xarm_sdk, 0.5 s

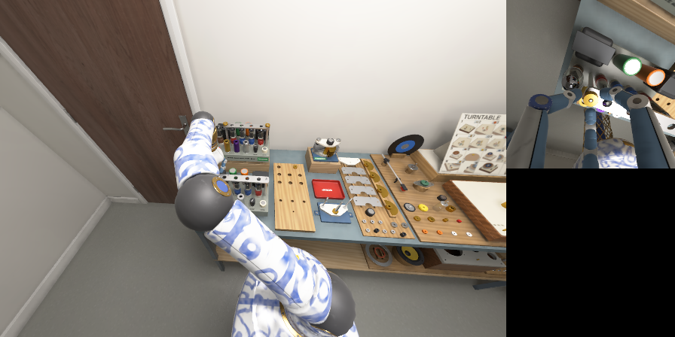R 476 338 1060, 0 0 -100, -13 -99 0, 31, tips 0 -23 146, 21 12 147, -20 12 147. Base. Head 3 48. Camera 19 156 1613, 67 4 -74, 5 -100 0
arm.set_servo_cartesian([476.2, 337.6, 1060.4, 179.8, -0.3, -7.4])
arm.set_gripper_position(186)
arm.move_thumb(0.0, -23.1, 146.0)
arm.move_index(21.0, 11.8, 146.7)
arm.move_middle(-20.3, 11.7, 146.8)
base.move(0.0, 0.0, 0.0)
head.move(3.1, 48.0)

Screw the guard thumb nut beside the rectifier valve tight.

arm.set_servo_cartesian([476.5, 336.8, 1063.6, 179.8, -0.3, 14.5])
arm.set_gripper_position(190)
arm.move_thumb(0.0, -23.9, 147.0)
arm.move_index(21.5, 11.9, 146.9)
arm.move_middle(-20.5, 12.0, 147.0)
base.move(0.0, -0.1, 0.0)
